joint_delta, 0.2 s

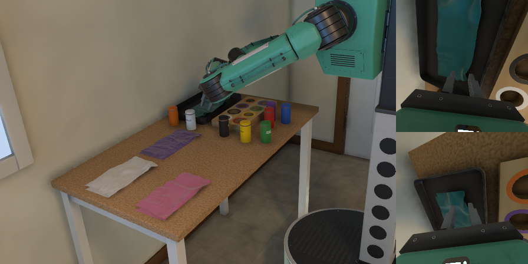R joints 60 23 -81 84 43 -73 -26, 680 -82 58, 38 0 -93, -93 0 -38, 31. L joints 59 23 -80 85 42 -75 -26, 677 84 59, 38 1 -92, -92 0 -38, 31. Torso joints 726. Base. Camera -386 1530 779, 55 -71 -43, -81 -58 -8

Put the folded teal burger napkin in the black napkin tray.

R514503512512535470489504 L515501511510534468488503 B500500500
